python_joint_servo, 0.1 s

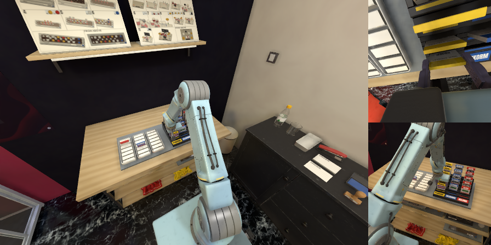R joints 15 44 13 103 -27 29 4, 608 -52 89, 17 -1 -99, 0 -100 1, 57. Torso joints 583. Base. Camera 15 146 739, 67 -35 -65, -46 -89 0
arm.servo_j([0.254, 0.763, 0.223, 1.797, -0.467, 0.513, 0.061])
arm.gripper.move(0.057)
torso.move(0.583)
base.move(0.000, 0.000, 0.000)

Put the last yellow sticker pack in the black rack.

arm.servo_j([0.251, 0.763, 0.220, 1.800, -0.467, 0.508, 0.065])
arm.gripper.move(0.055)
